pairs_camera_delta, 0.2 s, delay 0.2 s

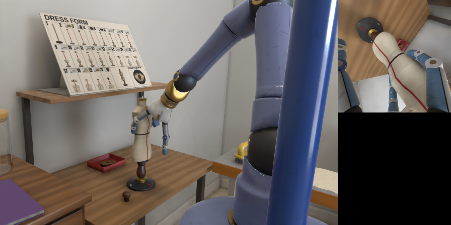R -85 66 991, -53 67 52, -61 -73 31, 113, tips 0 -106 132, 41 17 149, -41 16 149. Base. Camera 492, 4 -98 -21

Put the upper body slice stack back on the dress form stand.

position x=+0 y=+4 z=+1 grip=-1 thumb thumb_x=+0 thumb_y=+1 thumb_z=+0 index index_x=+10 index_y=+6 index_z=+0 middle middle_x=-10 middle_y=+6 middle_z=+0 | base forward=+0 left=+0 turn_left=+0.0
